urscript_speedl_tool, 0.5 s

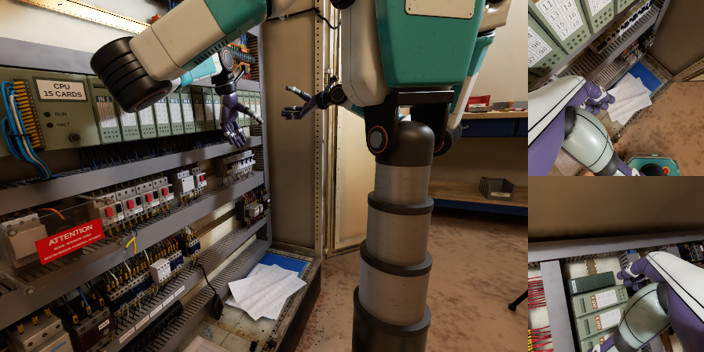R 95 -47 1033, -92 -32 21, -7 68 73, 93, tips 15 -10 122, 21 103 119, 4 105 123, -13 105 119, -28 101 98. L -45 54 798, 65 74 -16, 53 -59 -61, 93, tips 15 10 122, 21 -103 119, 4 -105 123, -13 -106 119, -28 -102 98. Camera 971, -1 24 97, 100 5 0

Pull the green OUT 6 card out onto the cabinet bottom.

speedl(in_tool([-0.026, 0.060, 0.035, 0.03, 0.25, 0.51]), a=5) # right
rq_move(0) # right
set_thumb([0.000, 0.000, 0.000]) # right
set_index([0.000, 0.000, 0.000]) # right
set_middle([0.000, 0.000, 0.000]) # right
set_ring([0.000, 0.000, 0.000]) # right
set_little([0.000, 0.000, 0.000]) # right
speedl(in_tool([0.210, -0.052, 0.021, 0.35, -0.49, 0.52]), a=5) # left
rq_move(0) # left
set_thumb([0.000, 0.000, 0.000]) # left
set_index([0.000, 0.000, 0.000]) # left
set_middle([0.000, 0.000, 0.000]) # left
set_ring([0.000, 0.000, 0.000]) # left
set_little([0.000, 0.000, 0.000]) # left
